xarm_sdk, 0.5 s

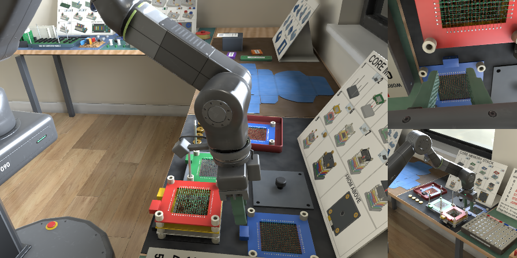R 739 -81 811, 15 2 -99, -14 99 0, 38. Base. Camera 789 -516 1241, -26 83 -50, 96 27 -4
arm.set_servo_cartesian([738.9, -81.1, 811.2, 179.8, 9.0, -172.2])
arm.set_gripper_position(293)
base.move(0.0, 0.0, 0.0)

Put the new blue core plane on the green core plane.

arm.set_servo_cartesian([739.1, -80.8, 797.4, 180.1, 9.1, -172.0])
